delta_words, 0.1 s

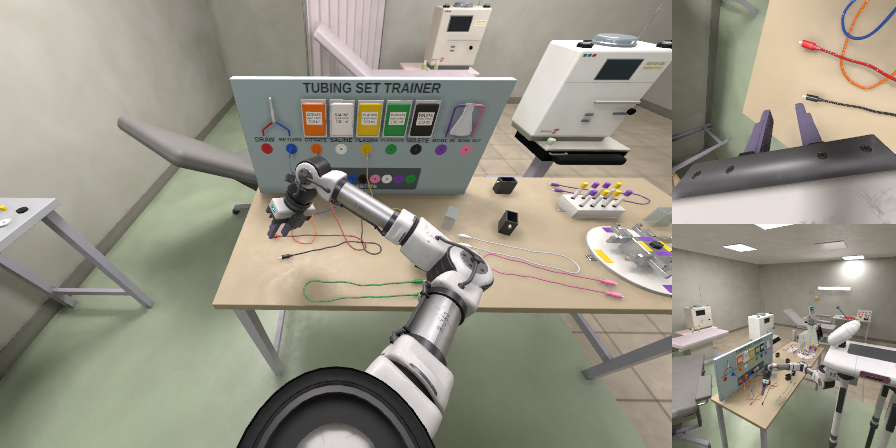R -161 501 466, -50 87 -2, 71 42 56, 32. Base. Head 0 45. Camera 626, 0 71 71, 100 0 0

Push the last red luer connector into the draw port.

R left 6 down 13 away 17 tipaway 8 ccw 14 tipleft 3 B500500500 E501500
